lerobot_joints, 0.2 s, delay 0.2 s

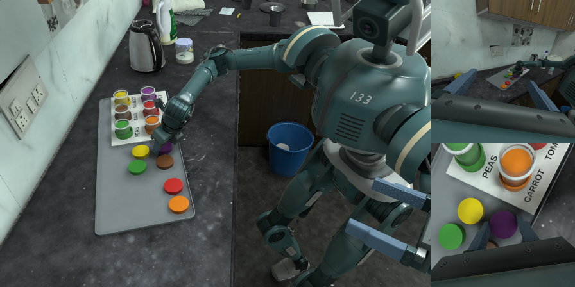R joints 60 52 -68 102 -132 100 107, 491 -337 880, 19 -38 -90, -89 -45 1, 56. L joints 19 48 42 118 -57 86 -30, 346 316 1240, 47 -88 -7, -88 -45 -16, 110. Torso joints 385. Base. Camera 682 512 1652, -30 -68 -67, -91 42 -1
{"right_j1.pos": 60.5, "right_j2.pos": 52.1, "right_j3.pos": -68.2, "right_j4.pos": 102.3, "right_j5.pos": -131.6, "right_j6.pos": 100.1, "right_j7.pos": 107.3, "right_grip.pos": 51, "left_j1.pos": 19.2, "left_j2.pos": 48.5, "left_j3.pos": 42.0, "left_j4.pos": 117.9, "left_j5.pos": -56.9, "left_j6.pos": 85.8, "left_j7.pos": -29.9, "left_grip.pos": 100, "t1.pos": 385.3, "forward.pos": 0.0, "left.pos": 0.0, "turn_left.pos": 0.0}

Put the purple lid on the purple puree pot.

{"right_j1.pos": 61.6, "right_j2.pos": 52.3, "right_j3.pos": -67.6, "right_j4.pos": 103.0, "right_j5.pos": -130.8, "right_j6.pos": 101.4, "right_j7.pos": 106.6, "right_grip.pos": 48, "left_j1.pos": 19.2, "left_j2.pos": 48.5, "left_j3.pos": 42.0, "left_j4.pos": 117.9, "left_j5.pos": -56.9, "left_j6.pos": 85.9, "left_j7.pos": -29.9, "left_grip.pos": 100, "t1.pos": 385.3, "forward.pos": -0.1, "left.pos": 0.0, "turn_left.pos": 0.0}
